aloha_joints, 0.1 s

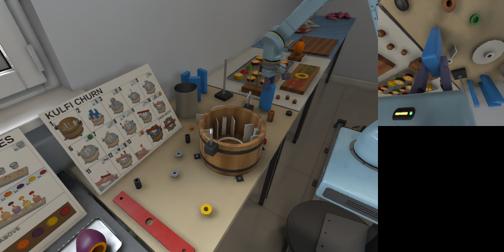R joints 9 26 -2 116 -10 45 -6, 492 -80 129, -1 1 -100, 31 95 0, 23. Torso joints 472. Base. Camera 240 742 564, 52 -59 -62, -78 -62 -6
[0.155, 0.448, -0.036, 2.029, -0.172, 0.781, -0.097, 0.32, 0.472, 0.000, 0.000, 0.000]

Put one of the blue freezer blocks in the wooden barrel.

[0.072, 0.406, -0.085, 1.994, -0.173, 0.874, 0.073, 0.00, 0.473, 0.000, 0.000, 0.000]
